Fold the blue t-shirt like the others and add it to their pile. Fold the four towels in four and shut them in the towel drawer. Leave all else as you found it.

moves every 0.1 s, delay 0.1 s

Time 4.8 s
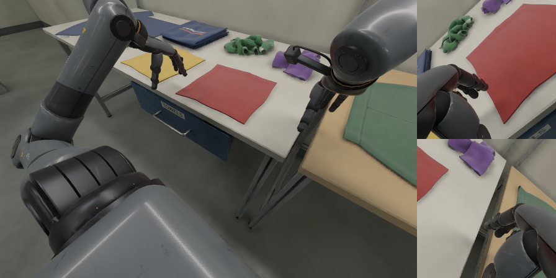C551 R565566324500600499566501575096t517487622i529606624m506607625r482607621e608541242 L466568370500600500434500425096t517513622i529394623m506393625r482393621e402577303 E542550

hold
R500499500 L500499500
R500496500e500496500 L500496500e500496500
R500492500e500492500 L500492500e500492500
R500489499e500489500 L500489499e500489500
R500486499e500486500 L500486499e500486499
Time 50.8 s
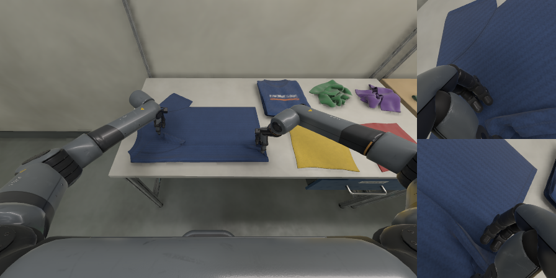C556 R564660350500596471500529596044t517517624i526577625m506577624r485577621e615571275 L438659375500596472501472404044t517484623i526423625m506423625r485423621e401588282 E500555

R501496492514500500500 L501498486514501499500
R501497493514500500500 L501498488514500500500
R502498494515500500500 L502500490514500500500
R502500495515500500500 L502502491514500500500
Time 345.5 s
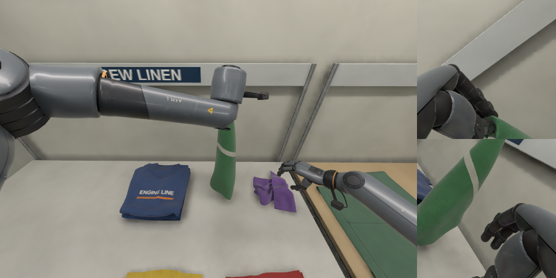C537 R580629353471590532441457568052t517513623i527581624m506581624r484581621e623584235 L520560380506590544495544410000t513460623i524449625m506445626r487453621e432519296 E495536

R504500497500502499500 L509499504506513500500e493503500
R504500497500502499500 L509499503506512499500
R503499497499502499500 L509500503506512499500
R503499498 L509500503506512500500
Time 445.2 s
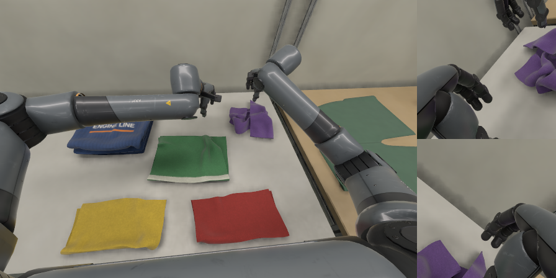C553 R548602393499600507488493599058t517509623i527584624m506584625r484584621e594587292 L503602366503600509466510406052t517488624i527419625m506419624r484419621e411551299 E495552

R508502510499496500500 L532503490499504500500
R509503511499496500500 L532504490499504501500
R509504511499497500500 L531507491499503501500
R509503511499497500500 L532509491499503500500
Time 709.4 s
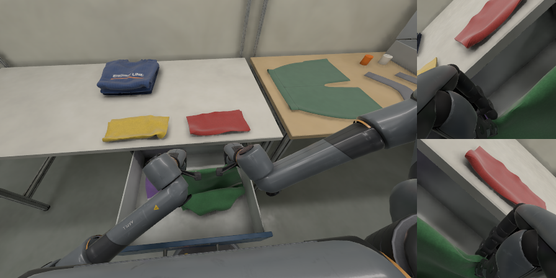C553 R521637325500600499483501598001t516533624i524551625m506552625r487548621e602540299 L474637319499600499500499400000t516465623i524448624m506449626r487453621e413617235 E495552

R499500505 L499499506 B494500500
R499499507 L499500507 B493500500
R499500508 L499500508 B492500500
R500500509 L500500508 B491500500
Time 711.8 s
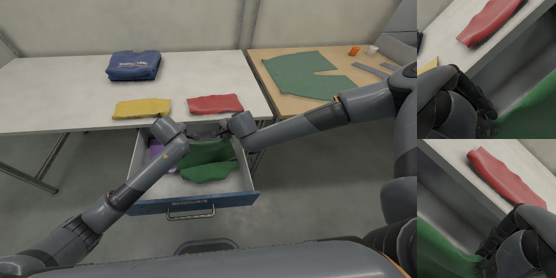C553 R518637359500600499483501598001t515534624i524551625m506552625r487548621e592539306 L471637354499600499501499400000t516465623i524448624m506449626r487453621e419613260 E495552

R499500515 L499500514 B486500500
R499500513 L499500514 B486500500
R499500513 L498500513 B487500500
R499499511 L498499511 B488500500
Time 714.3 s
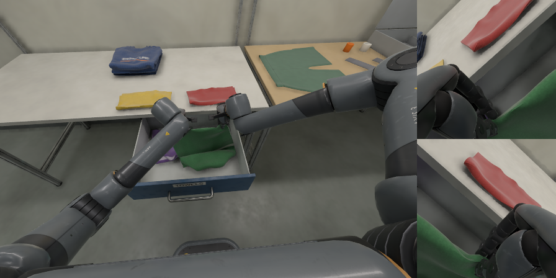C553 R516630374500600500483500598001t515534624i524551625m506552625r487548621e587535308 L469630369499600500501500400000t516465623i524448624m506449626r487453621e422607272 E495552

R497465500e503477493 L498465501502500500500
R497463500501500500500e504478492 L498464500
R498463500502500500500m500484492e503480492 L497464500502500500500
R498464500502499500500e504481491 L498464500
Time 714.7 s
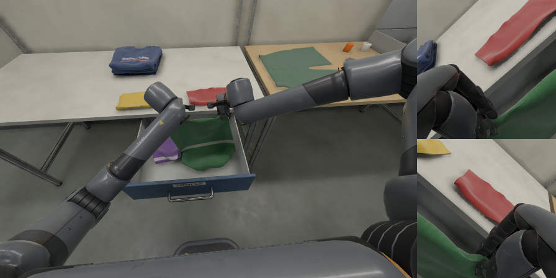C553 R515615374499600503483497598001t515534624i524551625m506552625r487548621e589526305 L468615369500600503501503400000t516465623i524448624m506449626r487453621e421604276 E495552

R498464500e503482491 L498463500502500500500
R497463500502500500500e503482491 L497463501502500500500
R497463499502500500500e502483491 L497463500502500500500
R498463499502500500500e502483490 L498463500
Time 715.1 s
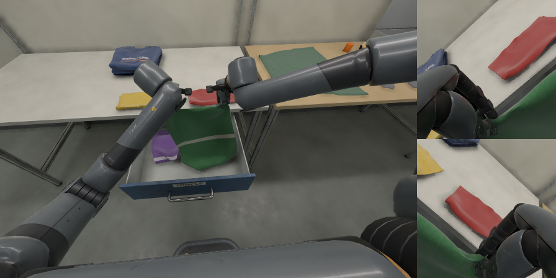C553 R514599374499600506483494598001t515534624i524551625m506552626r487548621e590518301 L467599369500600506501506400000t516464623i524448624m506449626r487453621e421600281 E495552

R499464499 L498464500501501500500
R498464499501500500500 L499464500502501500500
R498463500502500500500 L498463499502500500500
R498463499502500500500 L498463499502500500500
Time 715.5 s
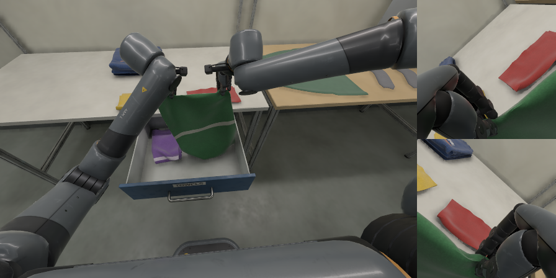C553 R513583374498600509483491598001t515534624i524551625m506552626r487548621e592512297 L466583369500600509500509400000t516464623i524448625m506449626r487453621e422593288 E495552

R499463499e500485490 L498463499502500500500
R498463499501500500500e499485490 L498463499
R498464498502500500500e500488491 L498463499502500500500
R498464498502500500500e500489491 L499463499
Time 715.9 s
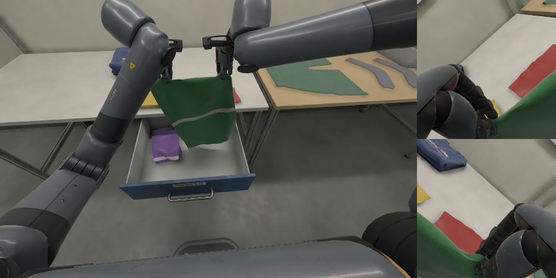C553 R512567374498599511483489598001t515534624i524551625m506552626r487548621e592506293 L465567369500599511500511401000t516464623i524448625m506449626r487453621e424585294 E495552

R499462498502500500500i498473486e500490492 L498463499502500500500
R499463498e500490492 L498463498
R499464498501500500500e498490493 L498463498502499500500
R498464497502500500500e498491493 L499464498502499500500
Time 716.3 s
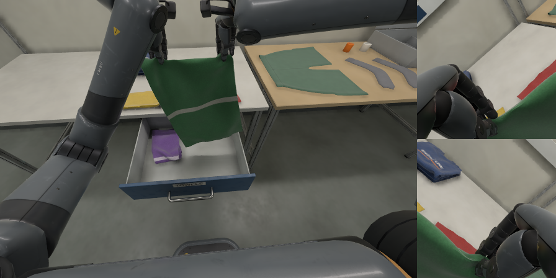C553 R511551373498599514483486598001t515534624i524551625m506552626r487548621e591502289 L465551369500599514500514401000t516464623i524448625m506449626r487453621e426576299 E495552

R498463497e498491493 L498464498502500500500
R499466498501500500500e497492494 L499466498
R499471497501500500500e498493495 L499470499501500500500
R499477498501500500500e498495496 L499476499502500500500
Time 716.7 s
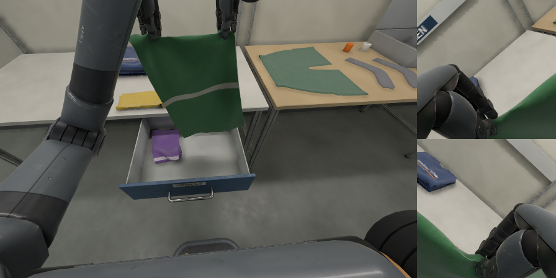C553 R511536372497599516483484597001t515534624i524551625m506552626r487548621e590498287 L464536368500599516500516401000t516464623i524448625m506449626r487453621e428565303 E495552

R500483499501500500500e499496497 L499483499
R500491499 L499492499
R500497500
L500500500
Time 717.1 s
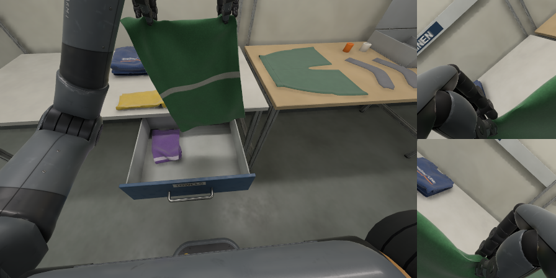C553 R511530372497599517483483597001t515534624i524551625m506552626r487548621e590497286 L464530368500598517500517402000t516464623i524448625m506449626r487453621e428563304 E495552

hold
hold
hold
hold
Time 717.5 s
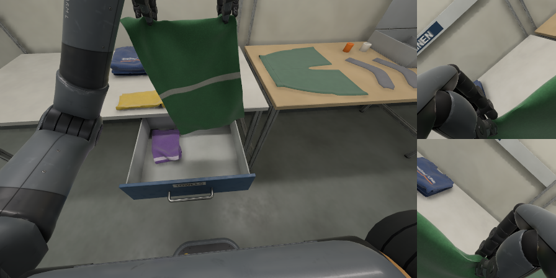C553 R511530372497599517483483597001t515534624i524551625m506552626r487548621e590497286 L464530368500598517500517402000t516464623i524448625m506449626r487453621e428562304 E495552

B500500503
B500500509
B500500517
B500500525
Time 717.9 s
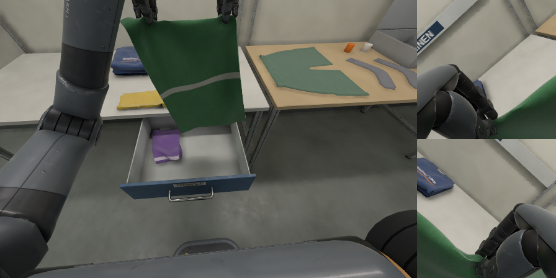C553 R511530372497599517483483597001t515534624i524551625m506552626r487548621e589497287 L464530368500598517500517402000t516464623i524448625m506449626r487453621e427563304 E495552

B500500532
R498500500 L498500500 B500500538
B500500544
R499499499 L499500499 B500500549
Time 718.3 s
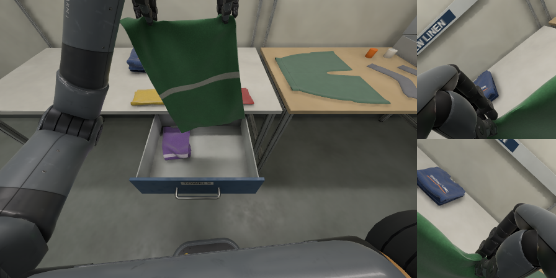C553 R510530372497599517483483597001t516534624i524551625m506552626r487548621e588497288 L464530368500598517500517402000t515464623i524448625m506449626r487453621e427563303 E495552

R499499499 L499500499 B500500555
B500500560
R499500500500499500500 B500500566
B500500570
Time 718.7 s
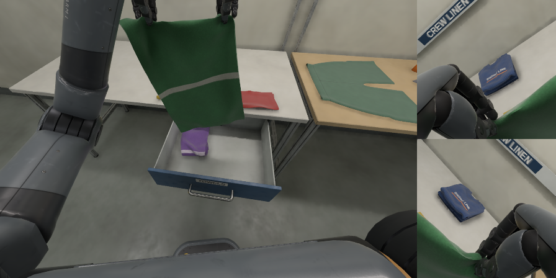C553 R510530372497599517483483597001t516534624i524551625m506552626r487548621e587497289 L464530368500598517500517402000t515464623i524448624m506449626r487453621e426563302 E495552

R499499499 L499499499 B500500573
L499499499 B500500577
B500500580
Rm500484491 B500500582
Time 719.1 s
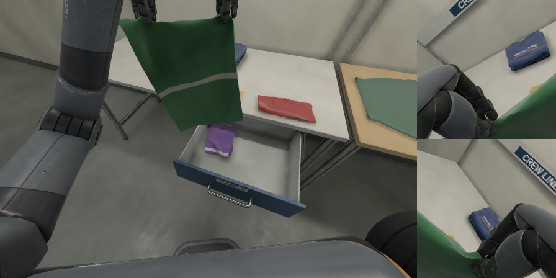C553 R510530372497599517482483597001t517534624i524551625m506551626r487548621e587497289 L463530368500598517500517402000t515464623i524449624m506449626r487453621e425563302 E495552

B500500584
L499500499500499500500i498523488 B500500585
B500500585
L500499499 B500500585
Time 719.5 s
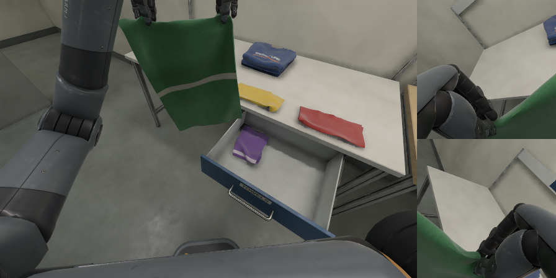C553 R510530372497599517482483597001t518534624i524552625m506551626r487548621e587497289 L463530368500598517501517402000t514464623i524449624m506448626r487453621e425563301 E495552

Li498523488 B500500583
B500500581
B500500580
Lt509459478 B500500577
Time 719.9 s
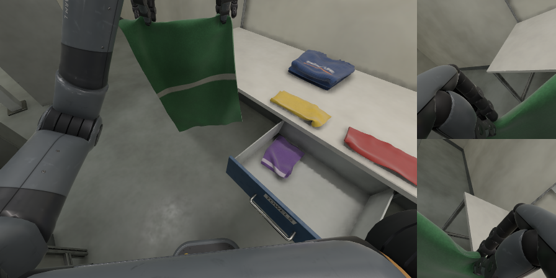C553 R510530372497599517482483597000t518534624i524552625m506551626r487548621e587497289 L463530368500598517501517402000t514464623i524450624m506449626r487453621e425563302 E495552

Rt505543477 B500500573
B500500569
B500500564
B500500559
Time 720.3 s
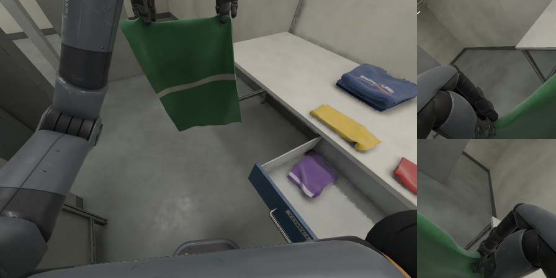C553 R510530372497599517482483597000t519535624i524552625m506550625r487548621e588497288 L463530368500598517501517402000t513464623i524450624m506448626r487453621e426563302 E495552

L501500500 B500500554
L501500500 B500500548
R501500500 B500500541
R502500500 B500500536
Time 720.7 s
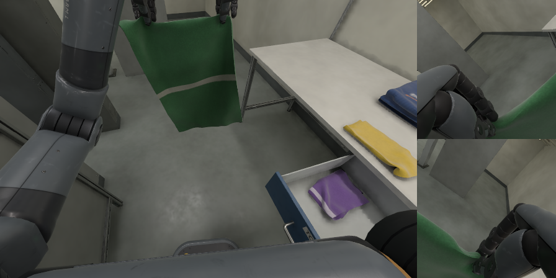C553 R510530372497599517482483597000t520535624i524552625m506550625r487548621e589497288 L463530368500598517501517402000t513464623i524450624m506448626r487453621e427563303 E495552

L502499499 B500500529
B500500522
B500500514
R503500499 L501500500500501500500 B500500507
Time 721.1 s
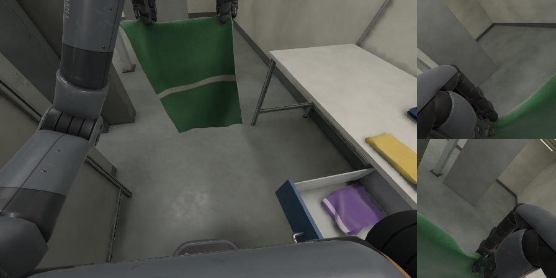C553 R510530372497599517482483597000t520535624i524552626m506550625r487548621e590497287 L464530368500598517501517402000t513464623i524450624m506448626r487453621e428563304 E495552

B502500502
B506500500
R500500501500500500500 B513500499
B520500499
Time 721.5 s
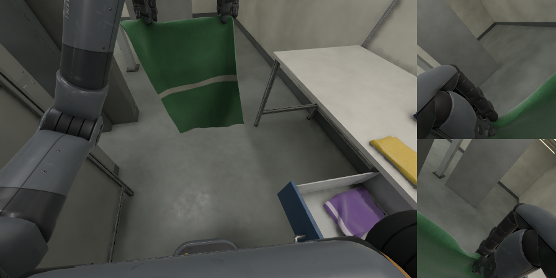C553 R511530372497598517482482597000t520535624i524552626m506550625r487548621e590498288 L464530368500598518500518402000t513464623i524450624m506448626r487453621e428563306 E495552

B527500499
B534500499
B540500499
B545500499
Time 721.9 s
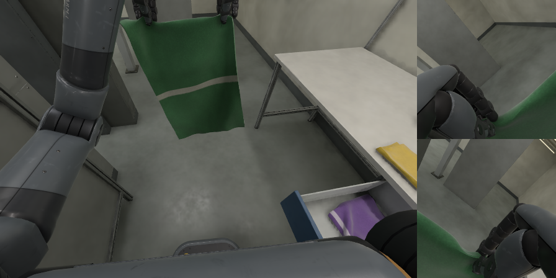C553 R511530372497598517482482597000t520535624i524552626m506550625r487548621e590497289 L464530368500598518500518402000t513464623i524450624m506448626r487453621e428563307 E495552

B550500499
B555500499
B559500499
B563500499
